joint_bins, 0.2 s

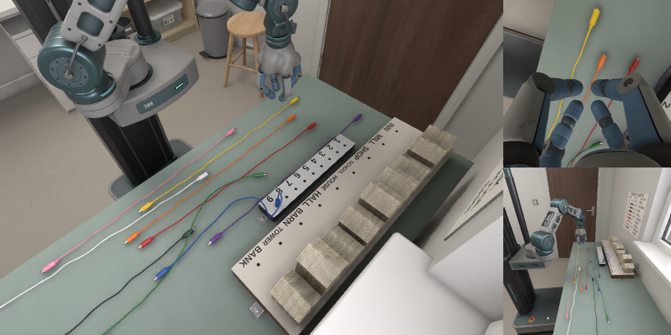R joints 48 -101 36 87 -7 53 85, 426 258 865, -3 9 -100, 89 -45 -7, 23, tips 0 -21 157, 20 0 157, 0 21 157, -21 0 158. Torso joints 552. Camera 841 -270 1404, -43 41 -80, 74 68 -5

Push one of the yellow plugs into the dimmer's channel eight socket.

133 118 132 126 118 111 166 37 128 128 128 128 128 128 128 128 128 128 128 128 129
